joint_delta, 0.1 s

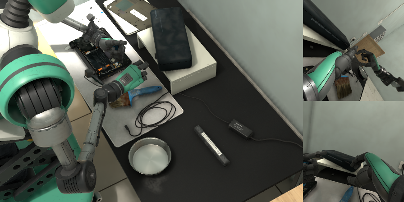R joints 29 23 -55 105 111 36 -69, 533 52 146, 57 48 -67, 79 -7 61, 32, tips 15 23 125, 24 70 125, 6 70 125, -10 40 66, -21 39 59. L joints 55 48 -68 62 -4 71 131, 485 157 129, -42 -91 3, -91 42 -2, 0, tips 67 -94 80, 23 -42 60, 6 -41 60, -12 -35 47, -29 -43 56. Torso joints 6. Camera 126 -988 1412, 24 56 -79, 88 -47 -6

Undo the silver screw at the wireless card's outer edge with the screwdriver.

R502499500500503500496499t500500499i500500500l500500500 L433511547550573420448500t498499500i500497496m500497495r500498499l500499499
